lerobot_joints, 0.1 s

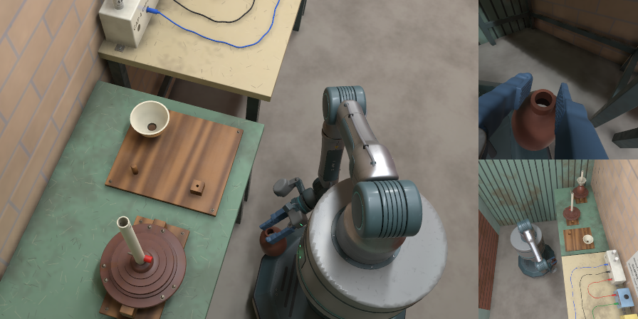R joints 72 110 92 86 52 -11, 277 -130 286, 66 51 -55, 47 -85 -22, 41. Torso joints 35. Camera 270 490 2063, 8 -43 -90, -97 -24 3
{"j1.pos": 72.2, "j2.pos": 109.7, "j3.pos": 91.8, "j4.pos": 85.7, "j5.pos": 51.9, "j6.pos": -10.9, "grip.pos": 46, "t1.pos": 34.5}

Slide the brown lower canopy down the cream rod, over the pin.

{"j1.pos": 72.1, "j2.pos": 109.7, "j3.pos": 91.8, "j4.pos": 85.7, "j5.pos": 51.9, "j6.pos": -10.9, "grip.pos": 2, "t1.pos": 34.5}
